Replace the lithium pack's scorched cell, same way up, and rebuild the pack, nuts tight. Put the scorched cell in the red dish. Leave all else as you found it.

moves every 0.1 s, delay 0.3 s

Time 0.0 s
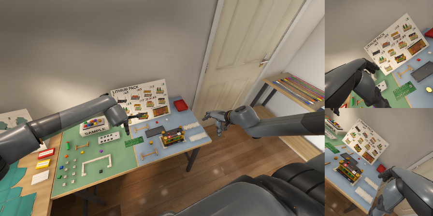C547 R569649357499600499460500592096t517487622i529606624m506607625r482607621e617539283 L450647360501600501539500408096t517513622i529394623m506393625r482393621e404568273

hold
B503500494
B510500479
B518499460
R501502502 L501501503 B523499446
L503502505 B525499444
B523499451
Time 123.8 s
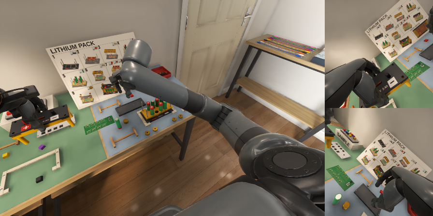C547 R460589356496600503429495571018t516522624i526570625m506544575r487540567e556588322 L406580316499600501552501414055t517490624i527419625m506419624r486457556e380521214

R492516481
R498517494
R501511499
R501504500
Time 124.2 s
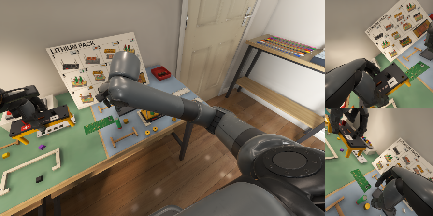C547 R453592339498600501421498561018t516522624i526570625m506544575r487540567e552591321 L406580316499600501552501414055t517490624i527419625m506419624r486457556e381521214

hold
hold
hold
hold
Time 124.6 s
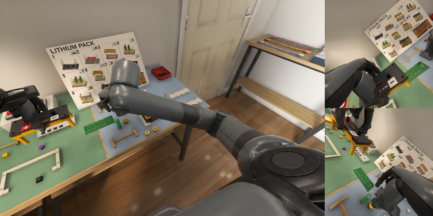C547 R453596338498600501421498561018t516522624i526570625m506544575r487540567e552593319 L406580316499600501552501414055t517490624i527419625m506419624r486457556e380521214

hold
R501511500
R501522499500500499500
R501523499
R501519500
R501515500
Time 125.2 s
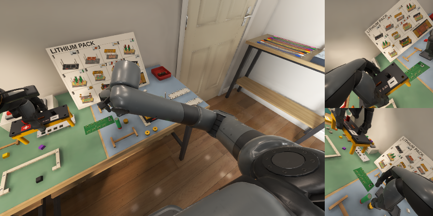C547 R453598338498600501421498561018t516522624i526570625m506544575r487540567e553594319 L406580316499600501552501414055t517490624i527419625m506419624r486457556e380521214

R500512500
R500507500
hold
R500500499
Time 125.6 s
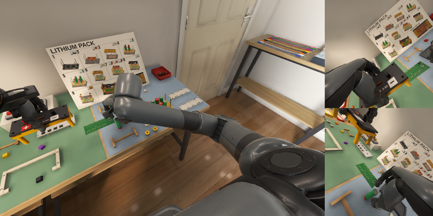C547 R453607338499600501421499561018t516522624i526570625m506544575r487540567e556597316 L406580316499600501552501414055t517490624i527419625m506419624r486457556e380521214

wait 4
R500500500t500507499i499495500
R500501499500500501500
Ri499495500
R500500500t500504500i499495500
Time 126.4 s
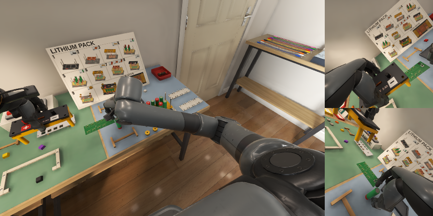C547 R453609338499600501421499561018t516522624i526570625m506544575r487540567e556598316 L406580316499600501552501414055t517490624i527419625m506419624r486457556e380521214

Ri499495500
Rt500503500i499495500
Rt501504500
Rt501503499i500496498
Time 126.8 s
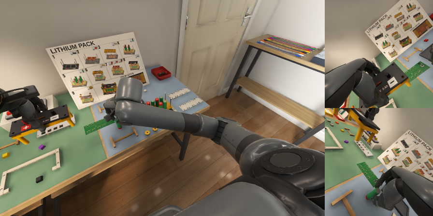C547 R453609338498600501421498561009t516529623i525564625m506544575r487540567e556598315 L406580316499600501552501414055t517490624i527419625m506419624r486457556e380521214

Rt501506498i499493497m500500497r500500498
Rt501509497i499490496r500500497
Rt501510497m500500497
Rm500500497r500500497
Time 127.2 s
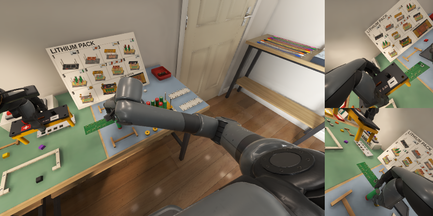C547 R453609338498600501421498561006t517531624i525561625m506544575r487540567e556598315 L406580316499600501552501414055t517490624i527419625m506419624r486457556e380521214

R500497499t502509498m500500497r500500497
R500484499m500500497
R500470500m500500497r500500497
R500462500 Lt501478497i500510499m500511498
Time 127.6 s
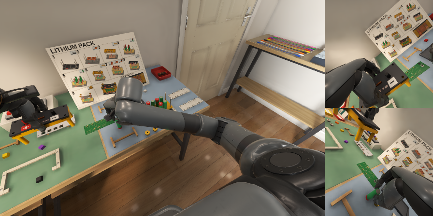C547 R453609338498600500421498561004t516532623i525560624m506544571r487540563e556598315 L406580316499600501552501414055t517490624i527419625m506419624r486457556e380521214

R501460500m500500497r500501497
R503458501
R507461503m500500497r500501498
R520469509e507487508
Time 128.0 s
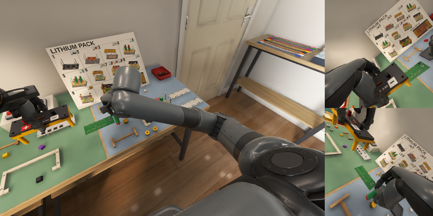C547 R453598338498600501421498561004t516532623i525560624m506544568r487540560e553594318 L406580316499600501552501414055t517490624i527419625m506419624r486457556e380521214

R534480515e523493503
R543491519t503509498m500501499r500501499
R546499519
R546502520
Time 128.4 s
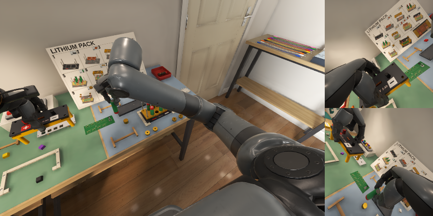C547 R457582340498600501421498561004t516532623i525560624m506544564r487542557e552588323 L406580316499600501552501414055t516490624i527419625m506419624r486457556e381521214

R546503520
R542506518
R538509516
R528510512
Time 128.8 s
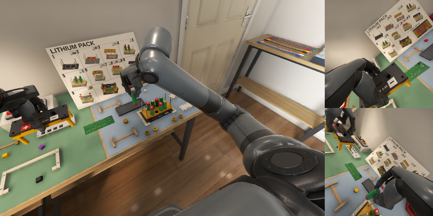C547 R476580348498600501421498561005t516532623i525560624m506545563r486543557e566589319 L406580316499600501552501414055t516490624i527419625m506419624r486457556e380521214

R519509508
R510505505
R504502502
hold
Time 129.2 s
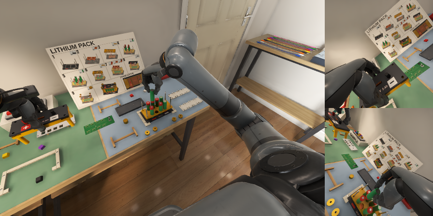C547 R492584355498600501421498561005t516532623i525560624m506545563r486543557e578592313 L406580316499600501552501414055t516490624i527419625m506419624r486457556e380521214

hold
hold
hold
hold
